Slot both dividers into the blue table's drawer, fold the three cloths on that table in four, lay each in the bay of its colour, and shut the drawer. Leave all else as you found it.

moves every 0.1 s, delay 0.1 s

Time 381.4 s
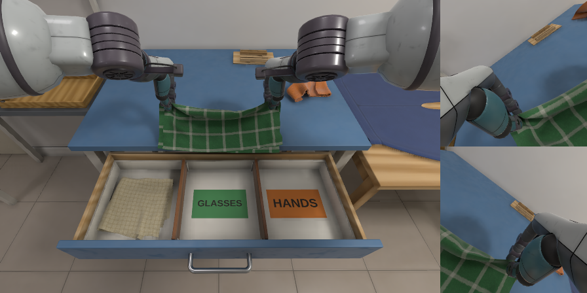C550 R538599374501599511496489599000t522547652i529566655m506564653e638513294 L464597375499599510494510401000t523455654i531435655m506436654e358524296 E500550

R499522549513500501500e489525516 L499523549513500500500e510521513
R500522549514500500500e489527518 L500524548513500500500e512525514
R500522549514500500500e487528516 L500522548514500500500e513524514
R499520543512500501500e488526514 L500521542513500500500e512523512
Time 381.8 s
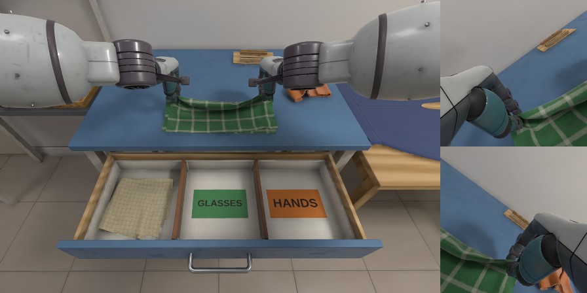C550 R538607394501596527496473596000t522548652i529566655m506564653e633522301 L464606395500597526494526404000t523455654i531435655m506436654e364532302 E500550

R499516536510500501500e490523511 L500517535511500500500e511521510
R500511526508500501500e492518508 L500512526508500499500e508517507
R500508518507499500500e494514505 L500508519506500499500e506512505
R500504510 L500504510
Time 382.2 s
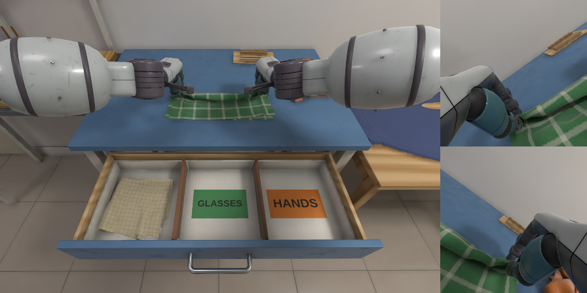C550 R539614410501592539497461592000t522548652i529566655m506564653e628531306 L464613411500592539494538408000t523455654i531435655m506436654e368540306 E500550

hold
hold
L500500500501500500500
hold
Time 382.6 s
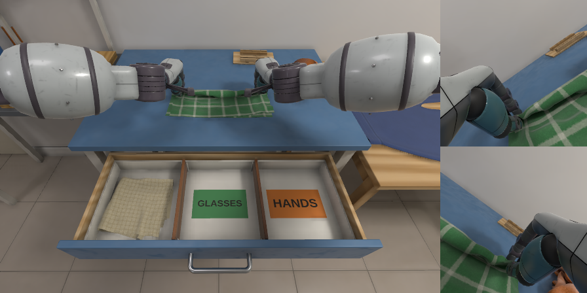C550 R539616413501591542496458591000t522548652i529566655m506564653e627533307 L465615414500591541494541409000t523455654i531435655m506436654e369542307 E500550

hold
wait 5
Rt501512496i500490496m500498499 Lt500483494i499511496m500504498
Rt500500499i500502499m500508501 Lt499496497i499498498m499493499
Rt500487501i500515500m500519501 Lt499510500i499484500m499486500
